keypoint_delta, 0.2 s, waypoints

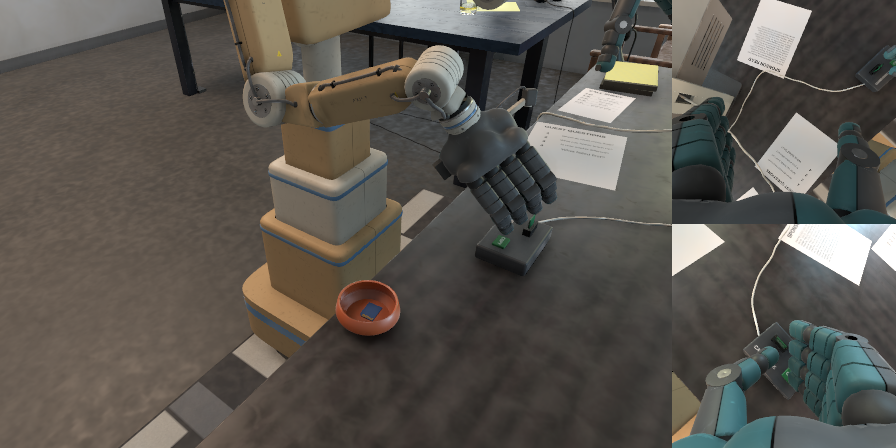R 294 464 679, 59 80 -9, 12 -20 -97, 14, tips 0 -21 180, 43 18 183, 14 18 183, -14 18 183, -43 18 183. L 571 274 884, 17 91 -37, -98 13 -13, 156, tips 0 97 180, 43 -93 183, 14 -93 183, -14 -93 183, -43 -93 183. Camera 557, -2 59 81, 100 4 0

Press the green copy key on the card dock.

R496510499500501504501499495t500499500i500500500m500500500r500500500l500501500 L500500500
